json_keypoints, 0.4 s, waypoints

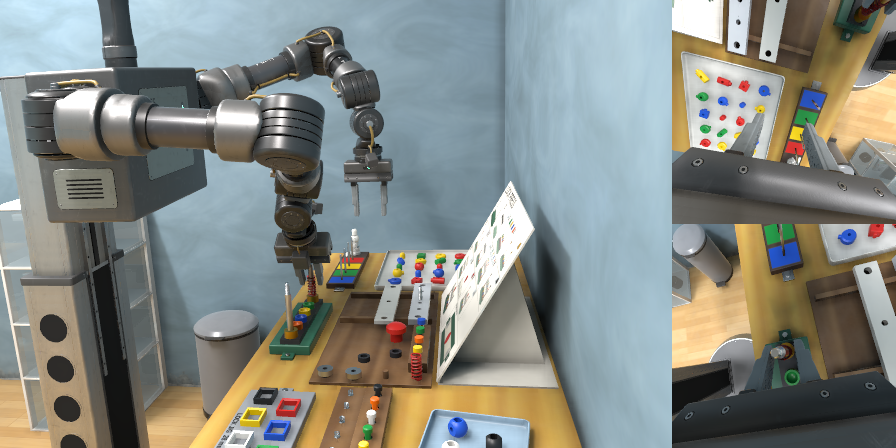R 384 81 77, 0 50 -86, 100 0 0, 28. L 493 278 182, 0 0 -100, -100 0 0, 54. Base. Camera 687 -1191 502, -18 96 -23, 98 17 -6
{"right": {"points": [383.8, 20.7, 180.3, 359.6, 81.1, 76.6, 407.8, 81.1, 76.6]}, "left": {"points": [493.3, 278.0, 301.7, 456.6, 278.2, 181.7, 530.2, 278.0, 181.7]}, "base": [0.0, 0.0, 0.000]}

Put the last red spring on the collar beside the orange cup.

{"right": {"points": [389.4, 13.2, 259.2, 365.5, 73.6, 155.5, 413.7, 73.6, 155.5]}, "left": {"points": [493.2, 278.1, 301.7, 456.5, 278.3, 181.7, 530.1, 278.1, 181.7]}}
